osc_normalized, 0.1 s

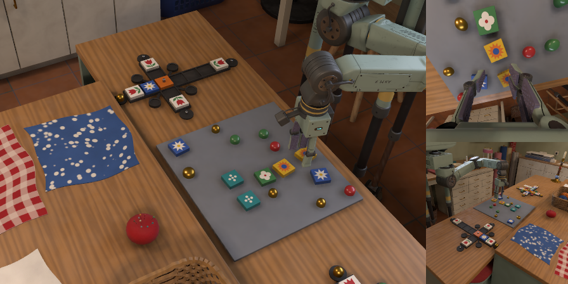R 603 175 62, 0 -1 -100, -52 -85 1, 48. Camera 1446 625 1054, -52 -45 -73, -70 72 5

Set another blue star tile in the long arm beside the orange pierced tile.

[-0.015, 0.094, -0.015, 0.000, 0.000, -0.012, 0.20]
